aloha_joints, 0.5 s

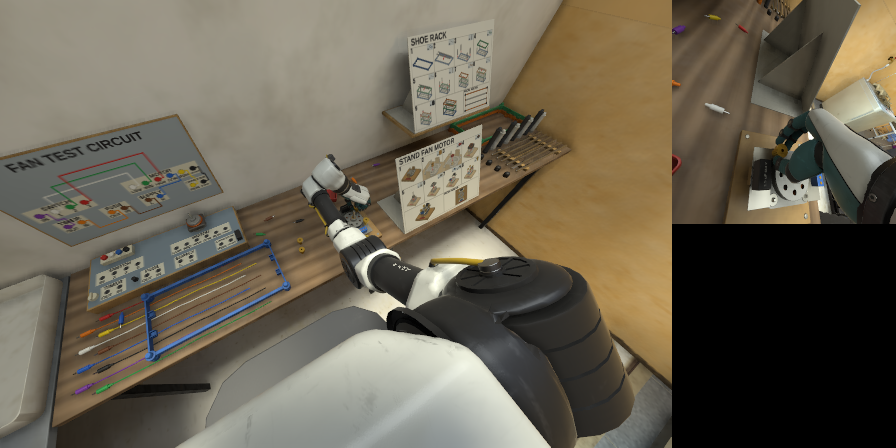R joints 33 3 55 -32 -101 107, 490 -366 893, -1 0 -100, -38 -93 0, 14, tips 15 32 124, 24 62 125, 6 61 124, -10 42 56, -22 41 51. Torso joints 459. Base. Head -29 55. Camera 54 -37 1553, 50 -28 -82, -49 -87 0
[0.574, 0.059, 0.966, -0.564, -1.759, 1.871, 0.15, 0.015, 0.032, 0.124, 0.024, 0.062, 0.125, 0.006, 0.061, 0.124, -0.010, 0.042, 0.056, -0.022, 0.041, 0.051, 0.459, 0.000, 0.000, 0.000, -0.507, 0.958]

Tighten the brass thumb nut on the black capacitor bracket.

[0.327, 0.092, 1.352, -0.521, -1.467, 1.232, 0.21, 0.015, 0.030, 0.123, 0.024, 0.064, 0.125, 0.006, 0.064, 0.125, -0.010, 0.042, 0.058, -0.022, 0.041, 0.053, 0.459, 0.000, 0.000, 0.000, -0.508, 0.958]
